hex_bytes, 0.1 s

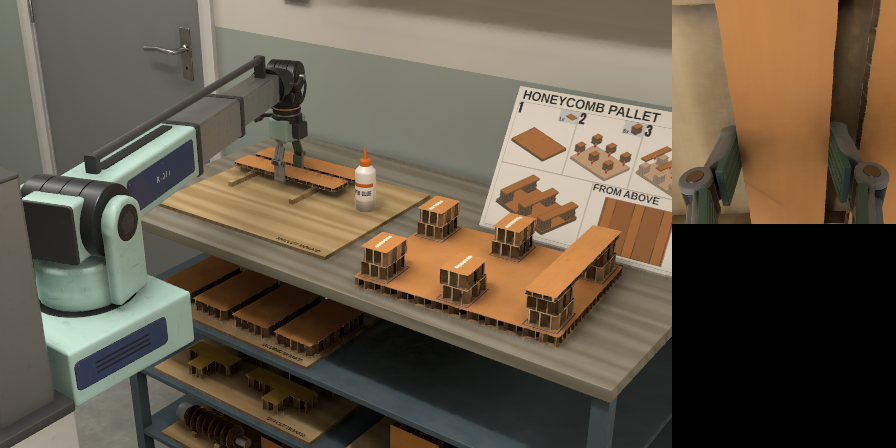R -124 812 2088, 0 100 0, 61 0 79, 54. Camera 843, -1 41 91, 100 2 0

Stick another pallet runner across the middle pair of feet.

7F07C96FF7FC81C85577A
